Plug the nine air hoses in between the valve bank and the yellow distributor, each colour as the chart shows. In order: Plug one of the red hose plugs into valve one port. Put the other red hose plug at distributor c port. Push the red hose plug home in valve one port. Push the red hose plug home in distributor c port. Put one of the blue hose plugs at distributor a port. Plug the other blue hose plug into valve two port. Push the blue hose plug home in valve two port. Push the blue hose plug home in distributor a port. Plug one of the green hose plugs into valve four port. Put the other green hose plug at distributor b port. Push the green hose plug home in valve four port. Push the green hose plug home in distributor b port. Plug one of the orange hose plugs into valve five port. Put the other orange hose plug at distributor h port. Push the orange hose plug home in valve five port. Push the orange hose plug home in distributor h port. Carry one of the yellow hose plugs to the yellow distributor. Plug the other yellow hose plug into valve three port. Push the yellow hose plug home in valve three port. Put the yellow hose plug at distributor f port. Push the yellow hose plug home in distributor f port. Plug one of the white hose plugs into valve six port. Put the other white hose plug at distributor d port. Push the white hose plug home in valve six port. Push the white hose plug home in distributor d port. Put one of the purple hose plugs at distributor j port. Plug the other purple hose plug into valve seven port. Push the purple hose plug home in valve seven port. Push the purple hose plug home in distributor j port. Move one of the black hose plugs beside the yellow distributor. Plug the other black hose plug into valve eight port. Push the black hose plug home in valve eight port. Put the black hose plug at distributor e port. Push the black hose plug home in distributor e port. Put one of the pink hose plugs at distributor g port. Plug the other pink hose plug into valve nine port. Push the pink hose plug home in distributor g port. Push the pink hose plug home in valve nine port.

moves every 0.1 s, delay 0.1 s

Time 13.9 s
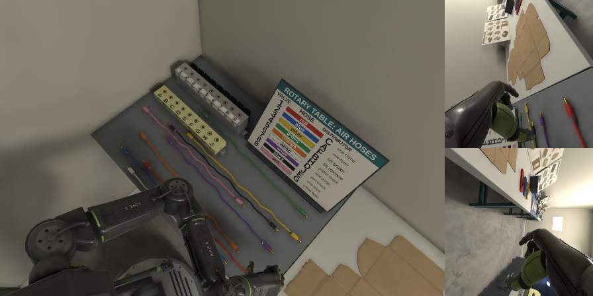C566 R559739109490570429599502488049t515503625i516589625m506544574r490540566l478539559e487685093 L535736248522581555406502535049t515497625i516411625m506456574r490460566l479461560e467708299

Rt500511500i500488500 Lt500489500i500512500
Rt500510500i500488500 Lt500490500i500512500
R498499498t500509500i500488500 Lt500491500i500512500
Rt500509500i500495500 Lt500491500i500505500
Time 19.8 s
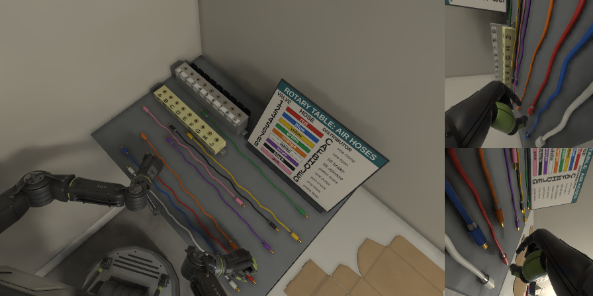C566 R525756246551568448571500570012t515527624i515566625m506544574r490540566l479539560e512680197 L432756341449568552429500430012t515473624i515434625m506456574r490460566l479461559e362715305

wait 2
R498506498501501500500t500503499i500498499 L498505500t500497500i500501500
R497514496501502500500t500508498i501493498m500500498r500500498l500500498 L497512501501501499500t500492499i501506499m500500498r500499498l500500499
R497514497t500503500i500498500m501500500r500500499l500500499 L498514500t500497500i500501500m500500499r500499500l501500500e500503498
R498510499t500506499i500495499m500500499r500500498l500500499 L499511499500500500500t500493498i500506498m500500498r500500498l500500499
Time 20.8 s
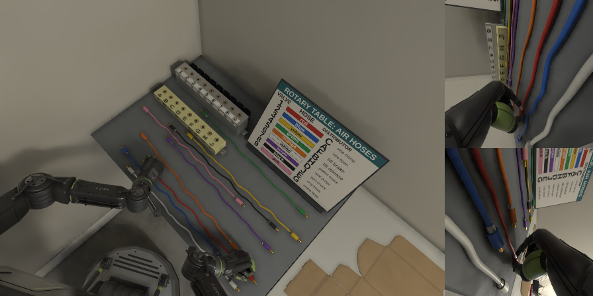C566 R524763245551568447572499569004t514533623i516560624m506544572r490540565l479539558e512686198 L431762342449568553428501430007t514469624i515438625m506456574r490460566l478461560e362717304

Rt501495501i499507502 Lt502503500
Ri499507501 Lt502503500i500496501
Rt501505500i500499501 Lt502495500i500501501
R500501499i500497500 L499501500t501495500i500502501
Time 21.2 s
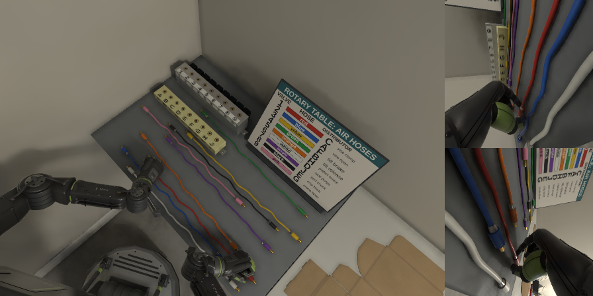C566 R524763245551568447572499569010t514528625i515563625m506544574r490540566l478539560e512686198 L431762342449568553428501430009t514471624i515437625m506456574r490460566l478461560e362717304

R501500499t501507500i500496500 L499500500i500503501
Rt501506500i501494500 Lt501495500i501505500
Rt501505500 Lt501495500i501506500
Rt501508498i501493498 Lt501494498i501508497l501500499
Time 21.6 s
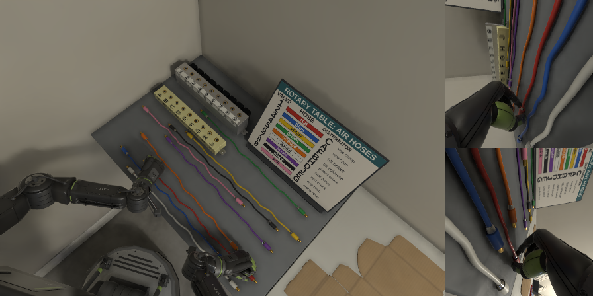C566 R525763246551568448572499569003t514534625i515560626m506544574r490540566l478539560e512685198 L432762342449568553428501431003t514466625i515440626m506456574r490460566l478461560e362717304

Rt503522491i504480491m500500497r500501498l500500498 L498501499t503479492i504522491m500500498r500500497l501500498
R498499499t505534483i507467482r500500497l501500497 L499499498t505467483i507534481m500500497l501500497
R496496500t506536481i508464479m500500497r500500497 L500496497t505464481i508536479m500500497r500500497
R496492501t505536481i507462478m500500497r500500497l501501497 L501492496t505464481i508537479m500500497r500500497l501500497
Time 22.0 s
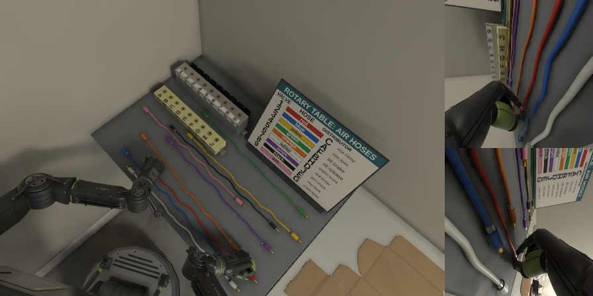C566 R524763246551568447572500569000t514537624i516559625m506544571r490540563l479539557e512685198 L432762341449568553428500430000t515464624i516442625m506456571r490460563l479461557e362717304

R497490502t504529486i506469484m500500497r500500497 L501489497t504471486i506531484m500500497r500500497
R497492501t503521491i504476489m500500497r500500497l500500498 Lt503479492i504524490m500500497r500500497l500500498
Rt503516494i503481493m500500497r500500497l500500498 L499497499t502484495i503519493m500500497r500500497l500500498
Rm500500497l500500498 Lt502484494m500500497l500500498
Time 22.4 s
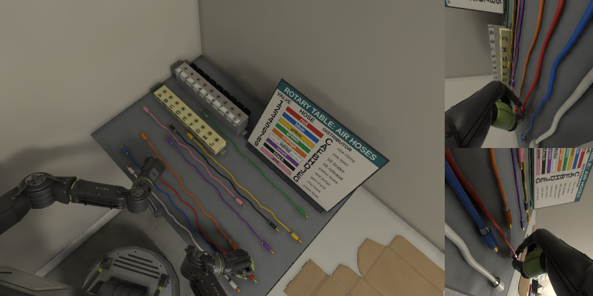C566 R524760246550568447572500569000t514537624i519559626m506544568r490540560l479540554e513684198 L432759341449568553428500430001t514464624i517441626m507456568r490460560l479461554e363716304

Rm500500497r500501497l500501498 Lt503483494m500500497r500499497l500499498
hold
Rt504518494m500500497l500501498 Li503518493m500500497l500499499
L498499500r499499499l500499499
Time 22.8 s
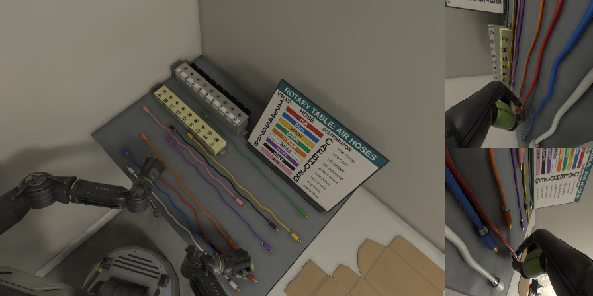C566 R524760246550568447572500569001t514536624i516559626m506544564r490541557l478541552e512684198 L432759341449568553428500430001t515465624i516442626m507456565r491459557l479460552e363716304

Rm500501498r500501499l500501499
hold
Lm500499499r500499499l500499499
Rr499502499
hold
R499494500502500501500 L498494500499500498500
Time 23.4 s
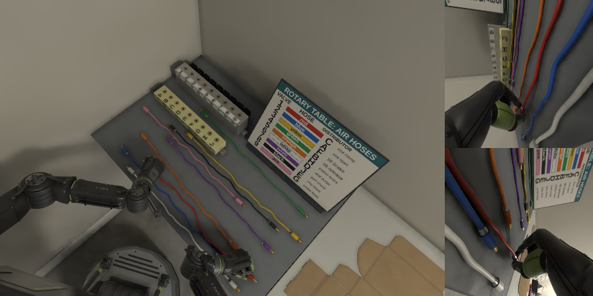C566 R524760246550568447572500569001t514535625i516559626m506545562r490543556l478542551e512684198 L432759341449568553428500430002t515465624i516442626m507455562r490458556l478458551e362716304

R499487502505500504500 L498486501496500495500
R500479506508499508500 L497479504492499492500e491490511
R501473510511498510500 L496474507489498490500e487482516
R502471513512498511500t505521492i503480492 L495472509488498488500e486482516
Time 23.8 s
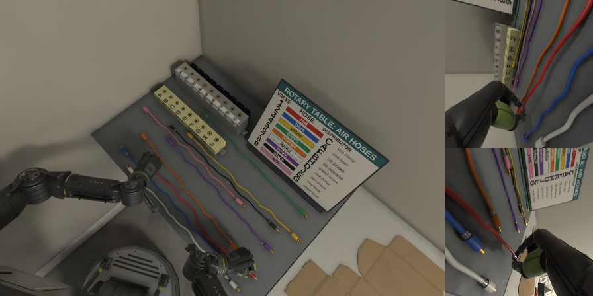C566 R524752249543579456571499570001t514536625i516559626m506545562r490543555l478542551e512672193 L432752343457579544429501429002t515465624i516442626m507455562r490458556l478458551e358711309

R503472516512497512500 L495472511488498488500
R504474520512497512500t505524490i504477490 L495475512488497488500
R505476522512497512500t504528488i505474488 L494477514489496487500
R505479523512497512500t503526488i505475488 L494478515489496487500
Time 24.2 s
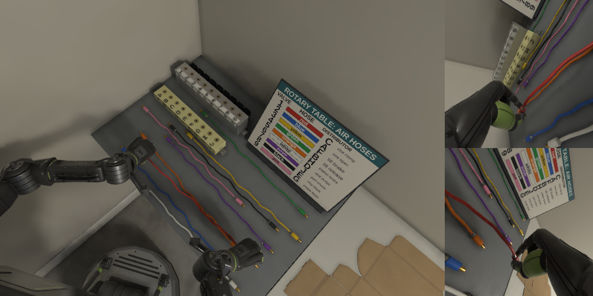C566 R526742259529592473569500573001t516536624i516559625m506545562r490543555l478542551e508660187 L430742348472592527433501426002t515465624i516442626m507455562r490458556l478458551e351708314

R505480526512497512500t502520492i504481492 L495479515490497487500
R504482528512496512500t501518494i503482493 L495482515490496487500
R504483529512496512500 L494485516490495486500
R504485531511496512500t502522491i502478490 L495486517491495486500
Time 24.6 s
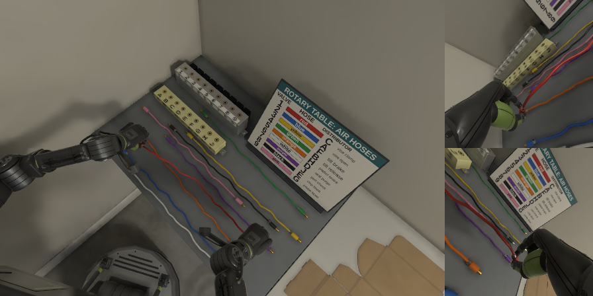C566 R528735272511599491565499576001t515535625i516559625m506545562r490543555l478542551e507659185 L429734354491599511438503422002t515465624i516442626m507455562r490458556l478458551e345707315

R503487533511496512500t502518493i503482493 L495487517491495487500
R503489535511496512500 L496489517491495487500
R503490536510496512500 L497491517491495486500
R501492537510497513500t504518493 L498493517492494486500
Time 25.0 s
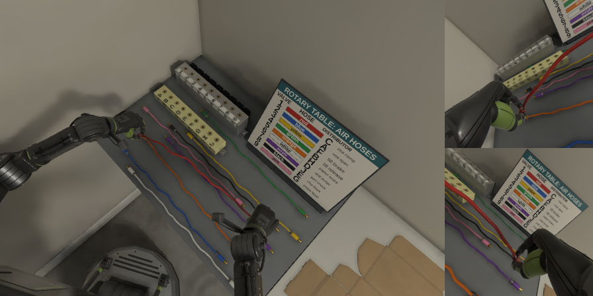C566 R529730289492599507560499580001t514535624i516559625m506545562r490543555l478542551e510667190 L429730361511599497445504417002t515465624i516442626m507455562r490458556l478458551e342708316

R500493539510497513500 L498495517492493486500
R499495541510496512500 L499496517492493486500
R497497542510496512500 L501497516493493486500
R488497537508499510500 L501498509495491489500
